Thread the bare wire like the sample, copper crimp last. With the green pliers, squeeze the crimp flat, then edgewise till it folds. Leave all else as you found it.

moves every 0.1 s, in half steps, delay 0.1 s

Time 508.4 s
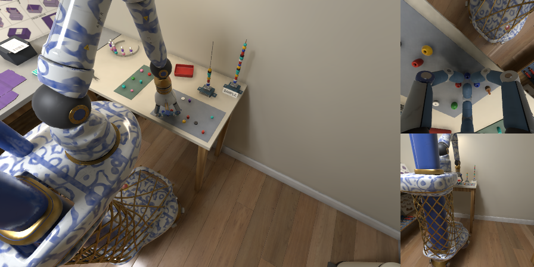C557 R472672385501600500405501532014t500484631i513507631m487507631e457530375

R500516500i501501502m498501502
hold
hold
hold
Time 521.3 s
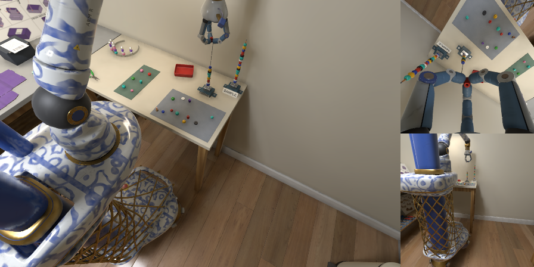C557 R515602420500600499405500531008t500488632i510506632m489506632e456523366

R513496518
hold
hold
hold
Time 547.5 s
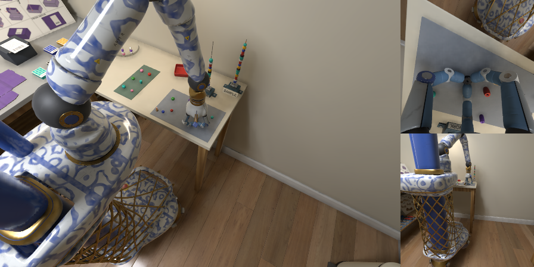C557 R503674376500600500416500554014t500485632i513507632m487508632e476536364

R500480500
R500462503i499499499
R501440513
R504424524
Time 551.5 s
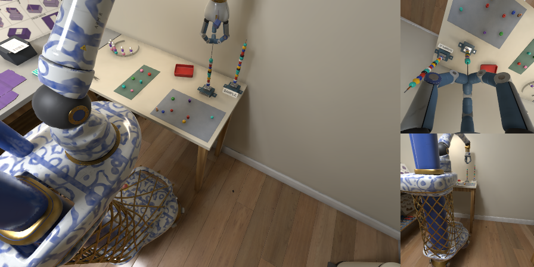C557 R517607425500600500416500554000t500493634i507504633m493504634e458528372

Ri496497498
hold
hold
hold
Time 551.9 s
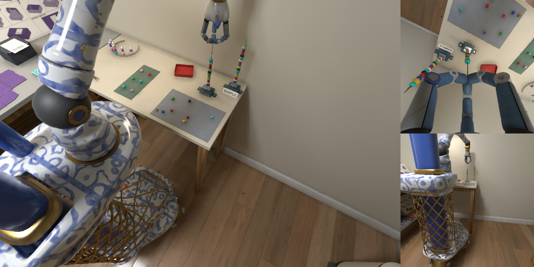C557 R517607425500600500416500554000t500493634i507504634m493504634e458528372

Ri496498497
hold
hold
hold
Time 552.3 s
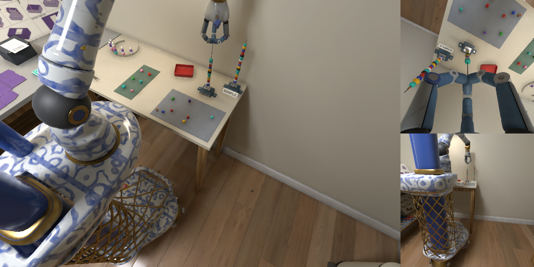C557 R517607425500600500416500554000t500493634i507504634m493504634e458528372

hold
hold
hold
hold
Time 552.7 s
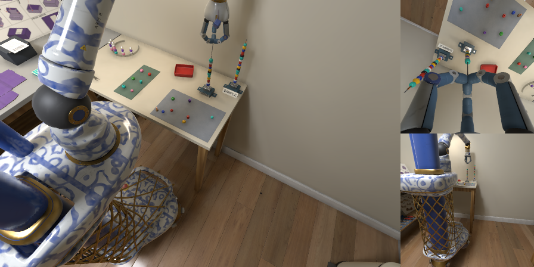C557 R517607425500600500416500554000t500493634i507504634m493504634e458528372

hold
hold
hold
hold
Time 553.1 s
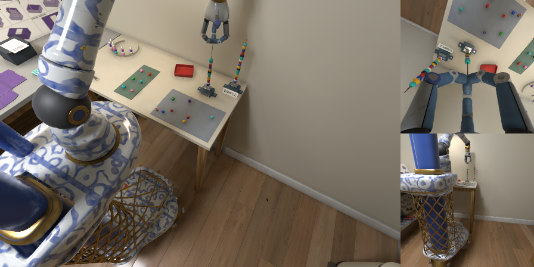C557 R517607425500600500416500554000t500493634i507504634m493504634e458528372

hold
hold
hold
hold
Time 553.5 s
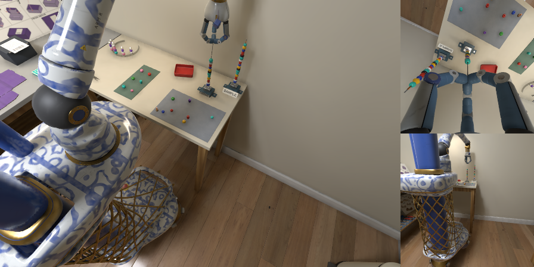C557 R517607425500600500416500554000t500493634i507504634m493504634e458528372

hold
hold
hold
hold
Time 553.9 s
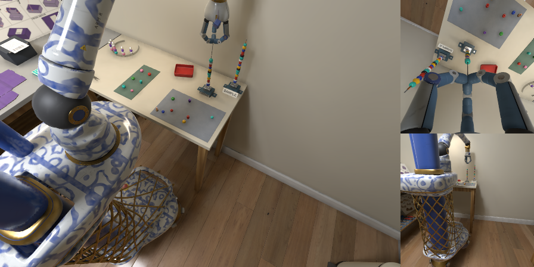C557 R517607425500600500416500554000t500493634i507504634m493504634e458528372

hold
hold
hold
hold
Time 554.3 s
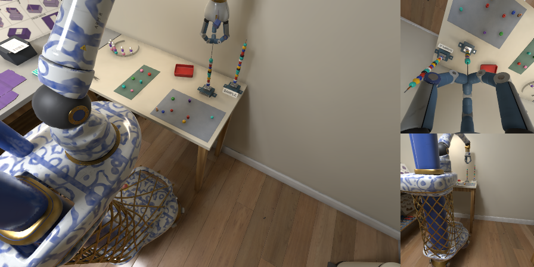C557 R517607425500600500416500554000t500493634i507504634m493504634e458528372

hold
hold
hold
hold
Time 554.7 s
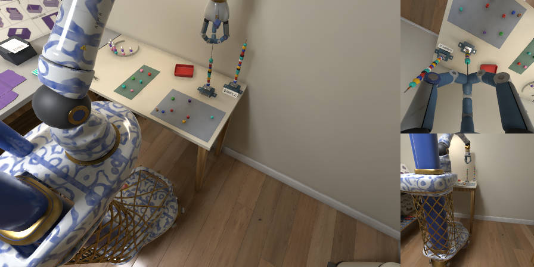C557 R517607425500600500416500554000t500493634i507504634m493504634e458528372

hold
hold
hold
hold
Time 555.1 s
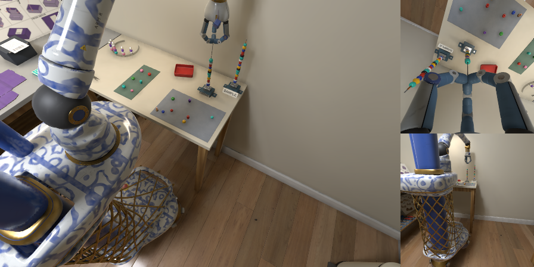C557 R517607425500600500416500554000t500493634i507504634m493504634e458528372

hold
hold
hold
hold
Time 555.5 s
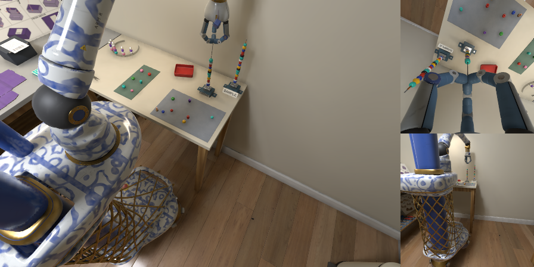C557 R517607425500600500416500554000t500493634i507504634m493504634e458528372

hold
hold
hold
hold
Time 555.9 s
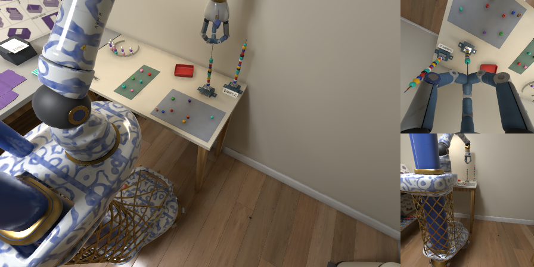C557 R517607425500600500416500554000t500493634i507504634m493504634e458528372

hold
hold
hold
hold
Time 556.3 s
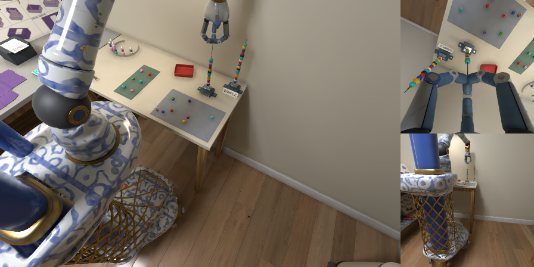C557 R517607425500600500416500554000t500493634i507504634m493504634e458528372

hold
hold
hold
hold
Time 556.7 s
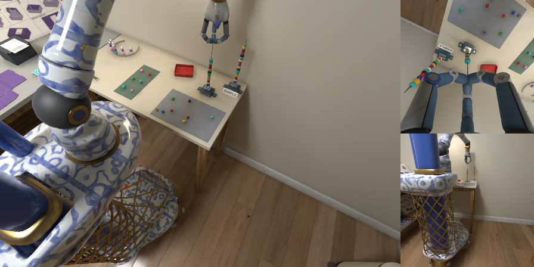C557 R517607425500600500416500554000t500493634i507504634m493504634e458528372

R500496500
R500482497t500499501i500500501m500500501
R501466493t500482509i515509508m485508508
R507468473t500465513i532518513m468518513
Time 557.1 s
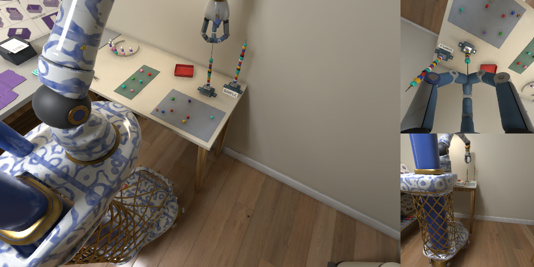C557 R517604425500600500416500554001t500492634i507504634m493504634e458527371

R515478452t500466511i535520511m465520511
R520490435t500474504
R523496429
R523500427t500494499
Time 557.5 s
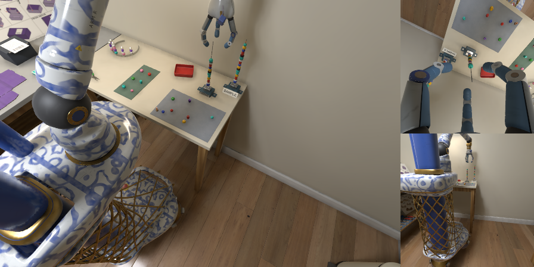C557 R520601416500600500416500554073t500457647i539523647m461523647e458524366

R523504427t500496500
R523506427
R523506427
R520506427
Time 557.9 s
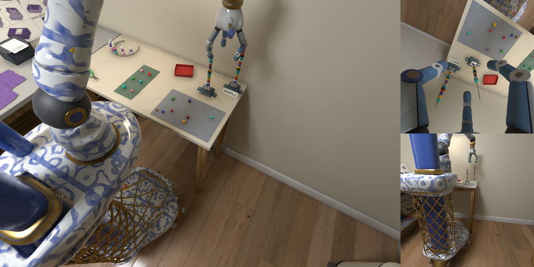C557 R526602398500600500416500554085t500449647i544525647m456525647e459519357

R520506427
R523508427
R525508428
R522508428
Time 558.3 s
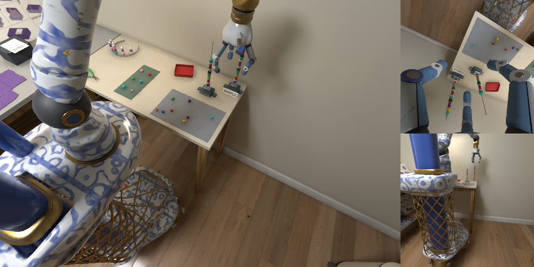C557 R532603382500600500416500554085t500449647i544525647m456525647e460518351

R522508428
R522510428
R522508428
R522508428
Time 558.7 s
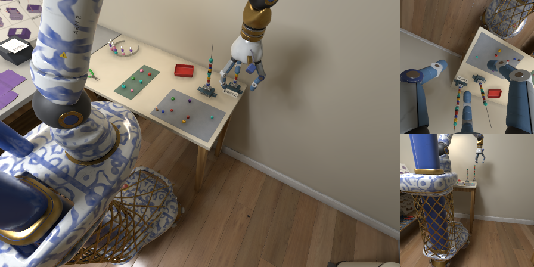C557 R537605366500600500416500554085t500449647i544525647m456525647e463517346

R523510427
R522510428e516506487
R522508428
R522508431
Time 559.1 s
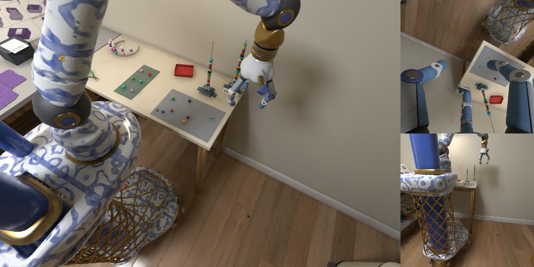C557 R542607350500600500416499554085t500449647i544525647m456525647e466518342

R522508431
R516506445
R510504462
R506502480
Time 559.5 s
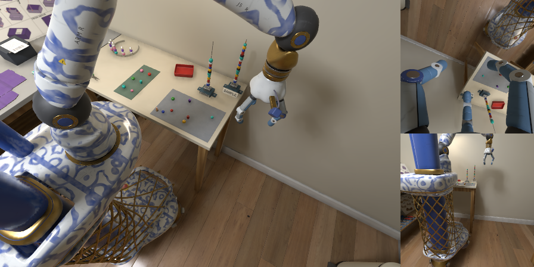C557 R546609337500600500416499554085t500449647i544525647m456525647e470520339

hold
hold
hold
hold
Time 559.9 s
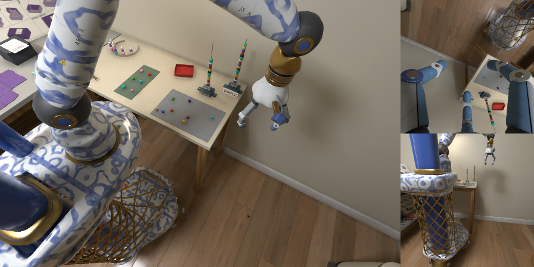C557 R547609335500600500416500554085t500449647i544525647m456525647e470520338

R502502487494500500500
R504504470486500500500
R506504455477500503500
R508506442472500503500
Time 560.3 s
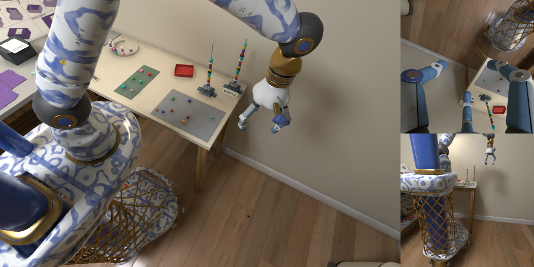C557 R548610331500600493416504554085t500449647i544525647m456525647e472521340

R510508434467500501500
R509508429465500501500
R509508429463500503500
R509508429463500503500
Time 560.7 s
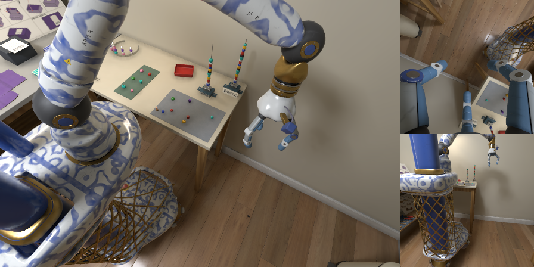C557 R550611315498595469416515552085t500449647i544525647m456525647e475525343

R510508434466500503500
R509508441470500501500e521526524
R506506455476500501500
R503502472483500500500
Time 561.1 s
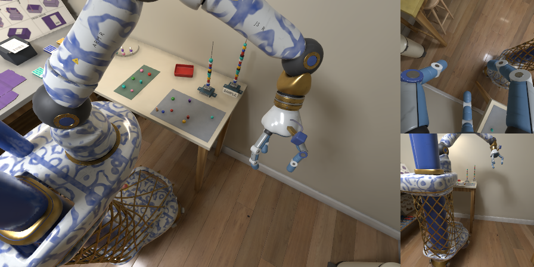C557 R552613302497587450416525548085t500449647i544525647m456525647e479529346

R502500484492500500500
R500500494
hold
hold
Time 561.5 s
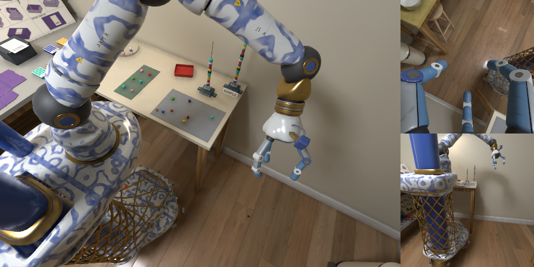C557 R552613298497583444416528546085t500449647i544525647m456525647e481531348

hold
R500520497503502500500
R500540494506504497500
R500562492509506497500
R497580491513508496500
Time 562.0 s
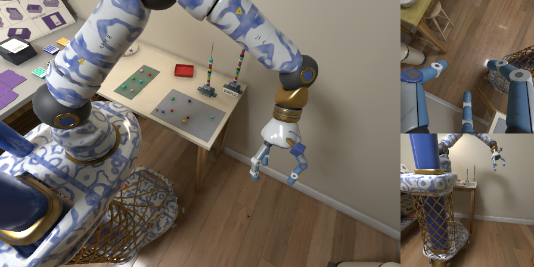C557 R552621297496585447417527549085t500449647i544525647m456525647e483533347

R499592487514510494500
R499598487514510494500
R499600487516510496500e537540481
R499598487516510496500
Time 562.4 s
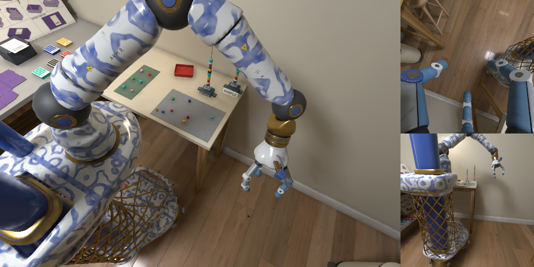C557 R552643294495590457422524558085t500449647i544525647m456525647e491541343

R499598487514510494500
R499596487514510494500
R497598489516512493500
R497600489516512493500
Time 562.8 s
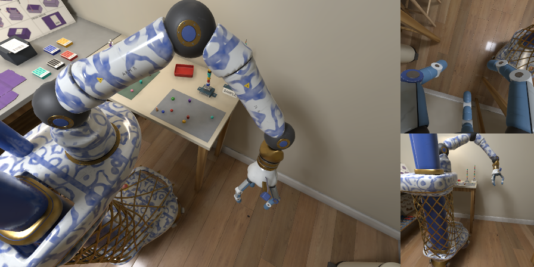C557 R552662292494594466428520566085t500449647i544525647m456525647e497549338

R499598487516510496500
R499598487516508496500
R497598486516510493500e523562455
R497598486516510493500
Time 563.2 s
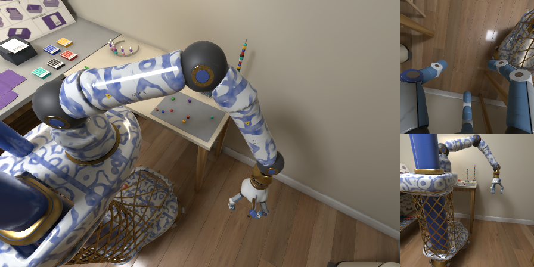C557 R551684290495597477434514574085t500449647i544525647m456525647e504562328

R499600487514510494500
R497600489514510494500
R496598487514510494500
R497596486516510493500
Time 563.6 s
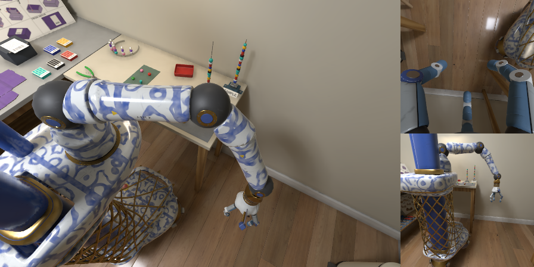C557 R551709287496599489442507581085t500449647i544525647m456525647e508582314

R499592487514510494500
R499580490511508494500
R499562493509506494500
R500542494507504496500
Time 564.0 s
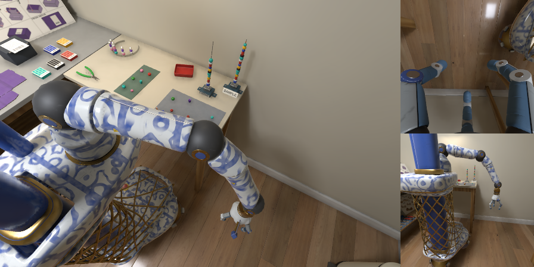C557 R551727285499600498447501585085t500449647i544525647m456525647e506599305

R500520497
hold
hold
hold
hold
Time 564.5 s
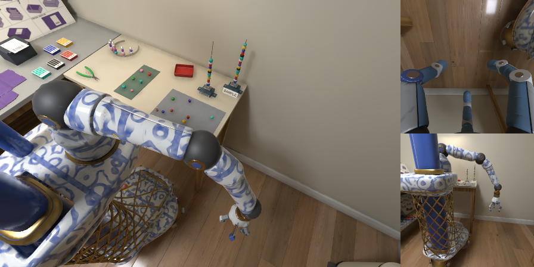C557 R551729285500600500448500585085t500449647i544525647m456525647e505602303

R501500518
R501500541
R502498562
R502498579
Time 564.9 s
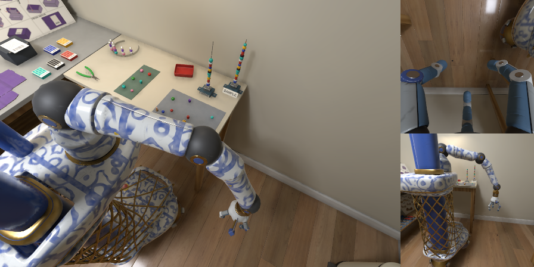C557 R551729293500600500448500585085t500449647i544525647m456525647e507600308

R503500592500502500500e511488568
R502500596
R505498591
R504498581
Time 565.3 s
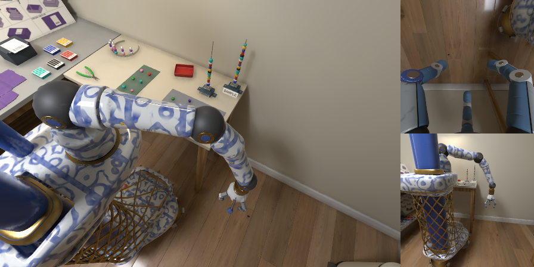C557 R551729311500600500449500586085t500449647i544525647m456525647e508598319

R502500562
R501500541
R500500520
hold
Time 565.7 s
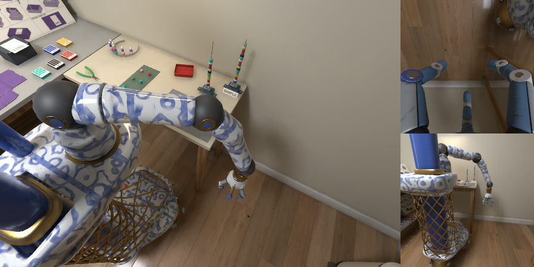C557 R551729323500600500449500586085t500449647i544525647m456525647e508598329

hold
hold
B500499500
B499495500
B499489500
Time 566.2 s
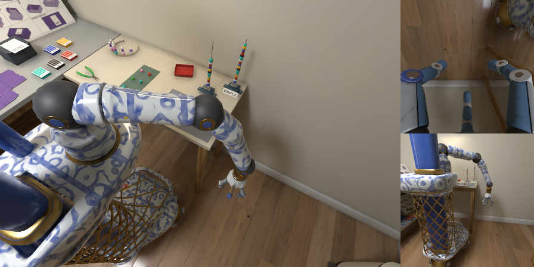C557 R551729323500600500449500586085t500449647i544525647m456525647e508598329

R501500499 B499484500
B498479500
B497474500
B496469500
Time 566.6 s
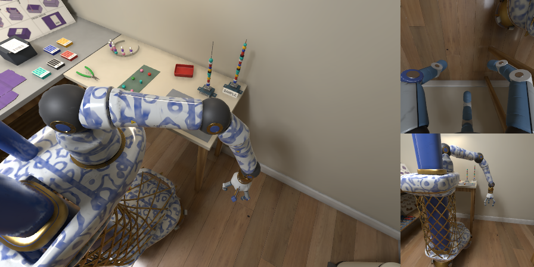C557 R558729318500600500449500586085t500449647i544525647m456525647e516598323

B496465501
B496462501
B496458500
B496456500
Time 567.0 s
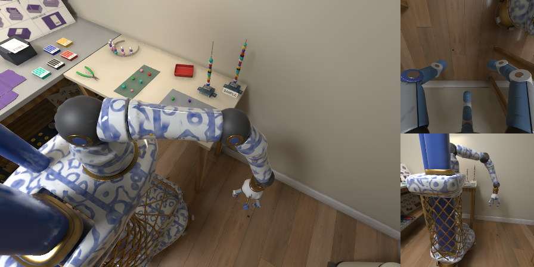C557 R571729309500600500448500586085t500449647i544525647m456525647e530598314

B495453500
B495452500
B495451500
B495451501
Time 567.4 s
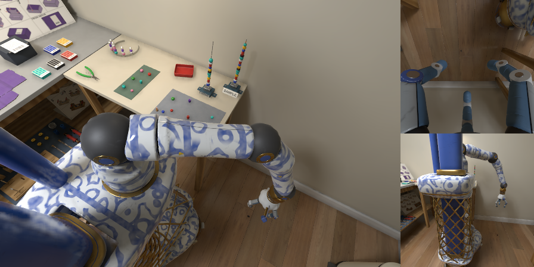C557 R586729299500600500448500586085t500449647i544525647m456525647e543598305

B495451501
B495452500
B495454500
B495456501
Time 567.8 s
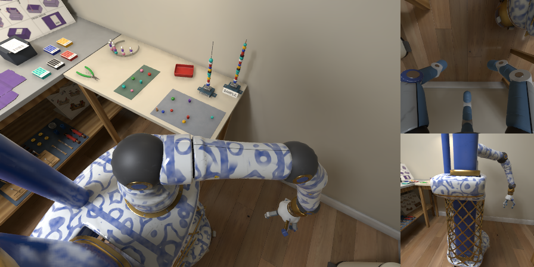C557 R604729287500600500448500586085t500449647i544525647m456525647e561598293

B495459501
B496463500
B497466500
B497470500
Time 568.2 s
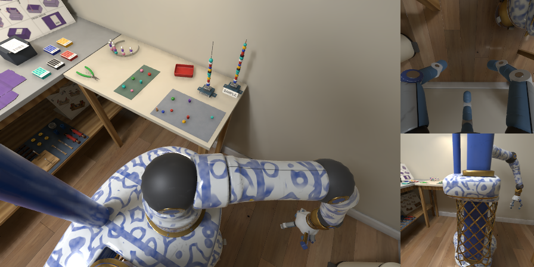C557 R621729276500600500448500586085t500449647i544525647m456525647e579598281

B497475500
B498481500
B499486500
B499491500
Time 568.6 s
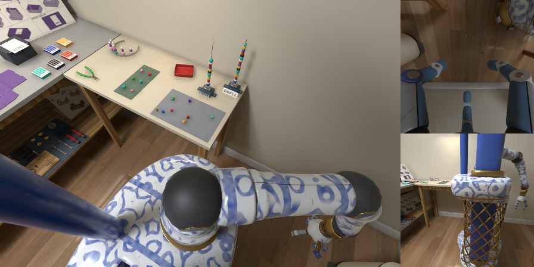C557 R629729270500600500448500586085t500449647i544525647m456525647e587598276

B499495500
hold
hold
hold
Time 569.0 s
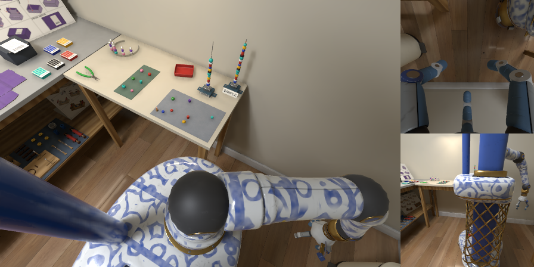C557 R631729269500600500448500586085t500449647i544525647m456525647e588598275

R493500515t500505500i496497500m504498500
R484500535t500511495i491495495m509495495
R475500555t500512493i490494493m510494493
R468500570t500503500i496498500m504497500
